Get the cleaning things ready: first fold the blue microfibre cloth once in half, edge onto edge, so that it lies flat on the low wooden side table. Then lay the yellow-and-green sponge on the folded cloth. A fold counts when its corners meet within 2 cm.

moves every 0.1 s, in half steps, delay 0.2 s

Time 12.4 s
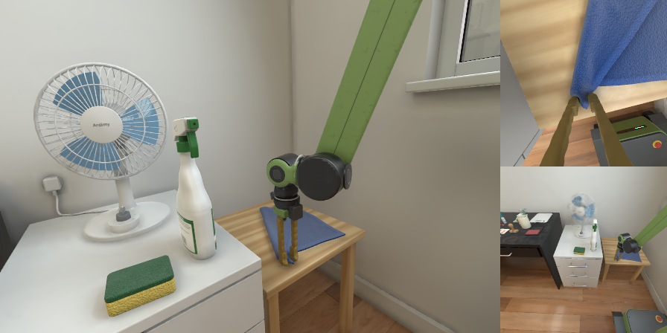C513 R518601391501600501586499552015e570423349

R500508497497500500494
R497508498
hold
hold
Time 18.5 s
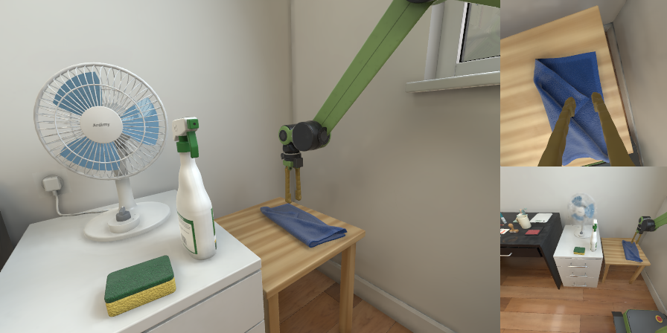C513 R535587466501600500587499549034e593431378

R507518490500508500500
R513538482500516500500
R512544484502514501500
R508540489500510500500
R505532494
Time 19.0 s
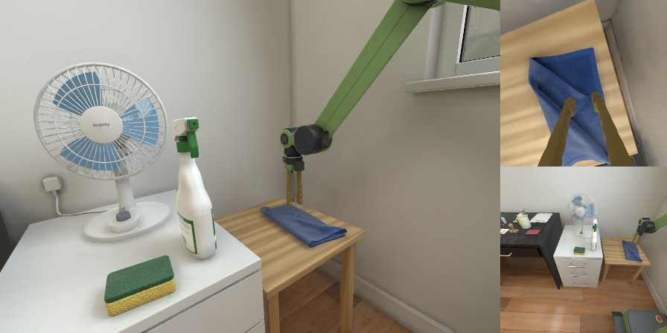C513 R537593464500600500591499542034e592434379

R502522497500502500488
R500508497
R497502498500500500477
R494498498
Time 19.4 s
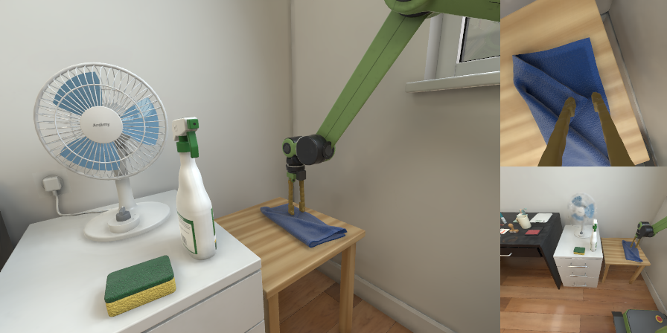C513 R538599463500600500592500539032e591437380

R492498497500500500490
R491498496500500500494
R489498494500500500495
R491498496500500500494
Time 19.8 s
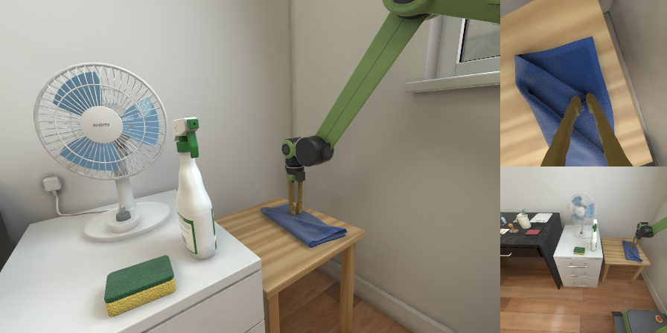C513 R536600462500600500592499540011e590438380

R494496495500500500494
R495498496
hold
R500498500
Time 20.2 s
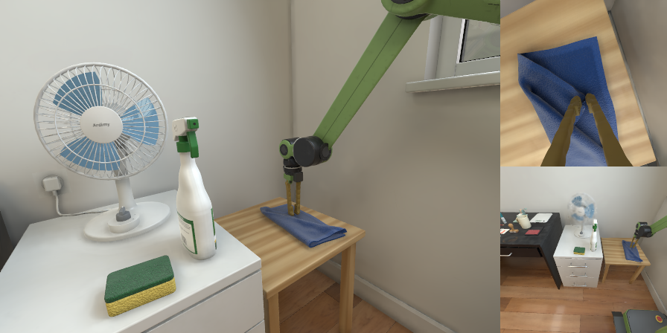C513 R535599461501600500592499539004e589438380

hold
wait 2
R501482498500494500500
R503464500500488500500
R502448501500482503500
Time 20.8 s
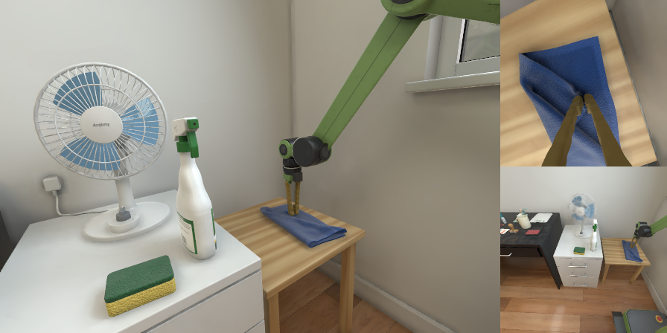C513 R534599461501600500592499540003e589437379

R502440504500478503500
R502432511500474500500
R500428523500470500500
R497438538500468500500
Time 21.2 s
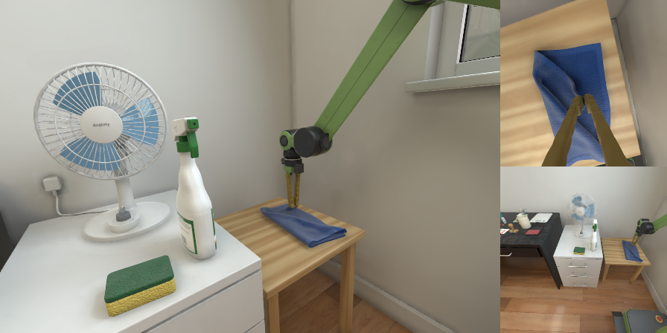C513 R535588462500600500585500553003e593429376

R493452552500468500500
R489474564500468500500
R488490566502468501500
R486512565502468501500
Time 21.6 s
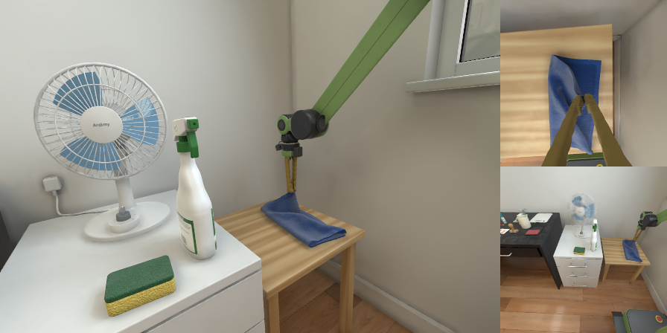C513 R534576472500600499570500572003e595429377

R488534556502470501500
R491552538502470501500
R491560521503470500500
R493560510503474500500
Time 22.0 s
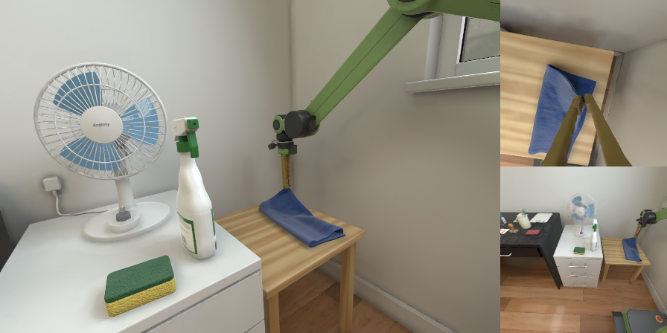C513 R531581485500600499551501586003e593442384

R495550504502478501500
R499536502502484501500
R499526502500490500500
R498510499
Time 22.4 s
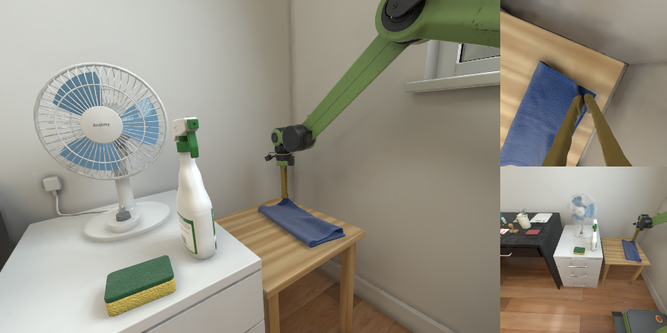C513 R529593487500600500534500594003e591450387

R498502499
hold
hold
hold
